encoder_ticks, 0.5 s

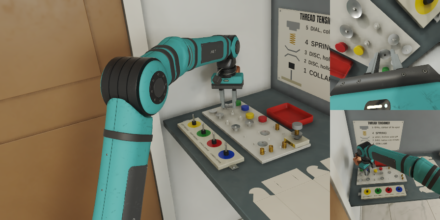R joints -41 25 78 0 77 -9, 688 553 56, 0 0 -100, -78 63 0, 30. Camera 163 -444 600, 24 87 -43, 94 -32 -14
1576,2327,2939,2046,2924,1941,30

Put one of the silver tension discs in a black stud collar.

1504,2224,3056,2046,2911,2012,25
